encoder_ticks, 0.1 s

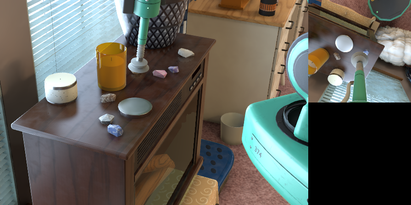R joints 74 17 0 117 1 39 -53, 179 -401 1241, 5 -14 -99, 36 92 -11, 40. Torso joints 967. Camera 553 420 1691, -39 -77 -51, -90 44 3
2885,2237,2044,3377,2054,2487,1448,40,967

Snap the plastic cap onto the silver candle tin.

2925,2286,2069,3357,2050,2392,1497,40,967
